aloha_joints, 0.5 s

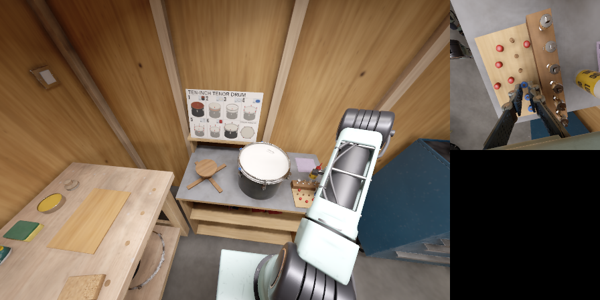R joints 26 62 -16 87 25 35 36, 468 -331 37, 0 0 -100, 100 0 0, 14. Torso joints 430. Base. Camera 1 144 808, 70 7 -71, 11 -99 0
[0.455, 1.080, -0.278, 1.510, 0.433, 0.614, 0.621, 0.10, 0.430, 0.000, 0.000, 0.000]

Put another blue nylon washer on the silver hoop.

[0.405, 0.960, -0.296, 1.558, 0.390, 0.680, 0.610, 0.03, 0.430, 0.000, 0.000, 0.000]
